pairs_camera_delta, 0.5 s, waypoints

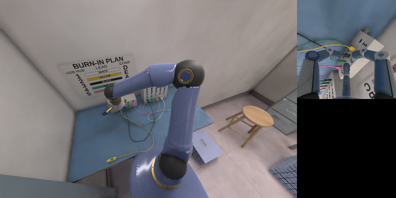R -201 66 687, -14 39 91, -34 -88 32, 30, tips 0 -23 133, 20 12 133, -21 12 133. Base. Camera 1419, 0 -69 -73

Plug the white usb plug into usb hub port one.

position x=+4 y=-2 z=-10 rotation rx=-3.0 ry=+0.7 rz=-0.7 grip=-1 thumb thumb_x=+0 thumb_y=+1 thumb_z=+0 index index_x=+0 index_y=+0 index_z=+0 middle middle_x=+0 middle_y=+0 middle_z=+0
